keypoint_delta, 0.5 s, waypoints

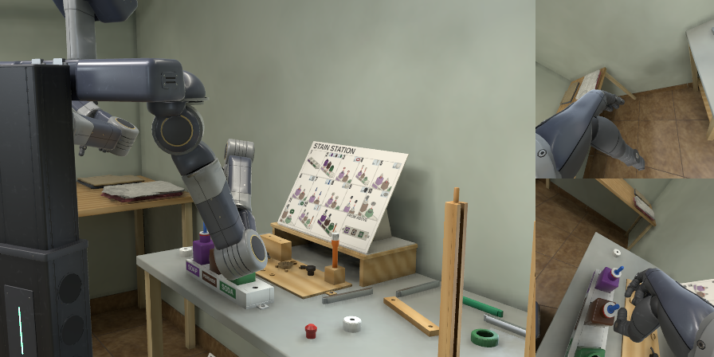R -124 389 1561, -1 100 1, -32 -1 95, 11, tips 18 28 106, 18 65 108, 6 43 73, -10 41 64, -21 39 58. L -577 236 1944, 0 100 0, -45 0 -89, 96, tips 15 12 123, 21 -106 124, 4 -106 125, -13 -107 122, -28 -104 102. Base. Camera 564, 0 17 99, 100 0 0

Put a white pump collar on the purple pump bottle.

R501501501t500499500i500500500m500500500r500500502l500500501 L500500500500500500500500500 B500500500
